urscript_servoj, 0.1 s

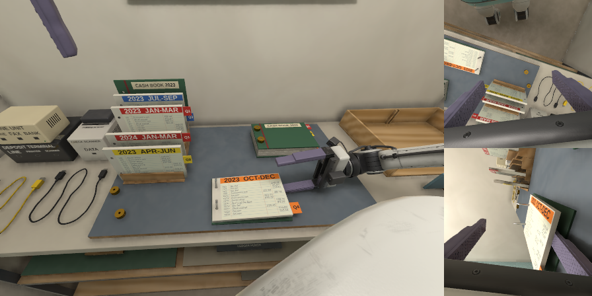R joints 50 100 -99 101 11 66 -50, 323 -331 95, 41 90 -16, -7 -14 -99, 120. L joints 157 10 -121 71 -25 104 -130, 368 63 457, 0 0 -100, 0 100 0, 128. Torso joints 380. Base. Head -30 43. Camera 142 -41 493, 63 -36 -69, -50 -87 0
servoj([0.8738, 1.7444, -1.7345, 1.7633, 0.1999, 1.1558, -0.8702]) # right
rq_move(15) # right
servoj([2.7483, 0.1744, -2.1040, 1.2378, -0.4374, 1.8156, -2.2647]) # left
rq_move(0) # left
set_torso([0.380])
set_base([0.000, 0.000, 0.0000])
set_head([-0.5198, 0.7584])

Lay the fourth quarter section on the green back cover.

servoj([0.8723, 1.7464, -1.7352, 1.7594, 0.1998, 1.1621, -0.8714]) # right
rq_move(16) # right
set_head([-0.5176, 0.7574])
